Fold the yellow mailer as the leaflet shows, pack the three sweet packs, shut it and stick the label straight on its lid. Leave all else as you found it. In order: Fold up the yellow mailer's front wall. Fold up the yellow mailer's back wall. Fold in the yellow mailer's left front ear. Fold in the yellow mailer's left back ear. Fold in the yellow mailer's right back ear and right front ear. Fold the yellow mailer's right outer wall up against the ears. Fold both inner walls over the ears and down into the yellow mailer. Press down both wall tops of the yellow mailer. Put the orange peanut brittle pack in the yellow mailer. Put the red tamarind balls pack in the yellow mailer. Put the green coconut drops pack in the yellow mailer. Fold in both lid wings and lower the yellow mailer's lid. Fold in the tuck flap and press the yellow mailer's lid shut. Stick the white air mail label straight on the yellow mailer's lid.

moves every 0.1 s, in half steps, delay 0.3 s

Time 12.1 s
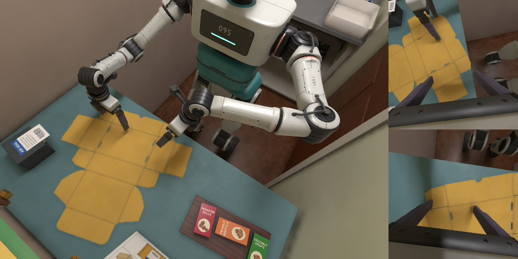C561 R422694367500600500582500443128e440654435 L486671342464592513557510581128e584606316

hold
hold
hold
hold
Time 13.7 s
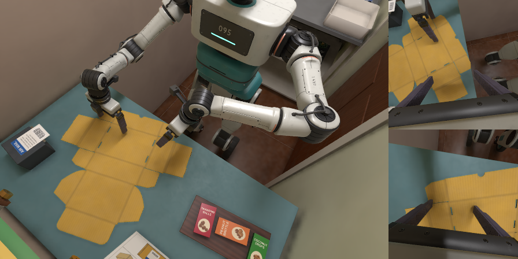C561 R420694363491600496583505445128e440654434 L486671342464592514557510581128e584606316

R475482414477476540500e502496489
R479470403476472545500e502496489
R491460394473466548500e502496489
R509450386473458550500e503496490
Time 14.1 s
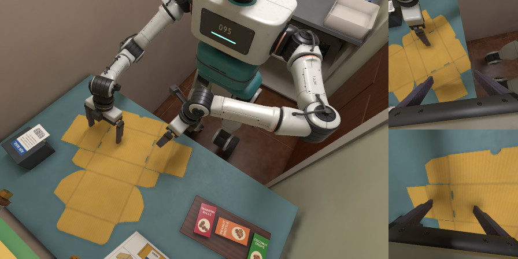C561 R414693349471594482586518453128e441653432 L486671342464592513557510581128e584606316

R531438379472452553500e503494488
R559432376472446556500e503492488
R585430381472440556500e502492489
R597434397468440551500e496492495
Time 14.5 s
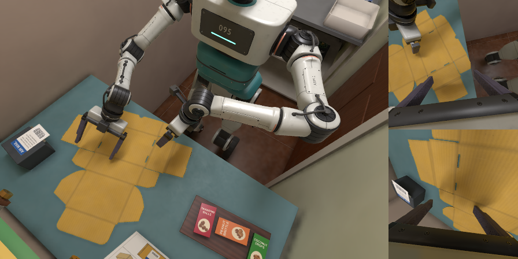C561 R412685326448573456586542470128e441651429 L486671342464592514557510581128e584605316

R605448416468442544500e491490502
R603466440469442536500e486486508
R579470455477444540500e481482512
R548460464488446554500e480476507
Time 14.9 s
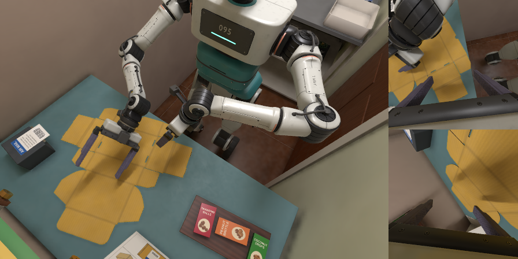C561 R428670300451538422570571491128e442649426 L486671342464592514557510581128e584606316

R536458468495446566500
R533472480500446573500
R532494493503448573500
R536510505506448571500
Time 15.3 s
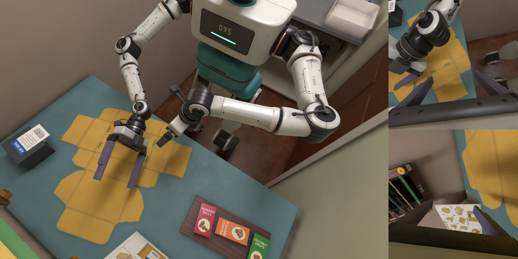C561 R446662289481513403543590503128e439645426 L486671342464592514557510581128e584606316

R540526517511448564500
R537540530517450560500e486464495
R521554542522452559500e488466497
R498564551528456557500e490468497
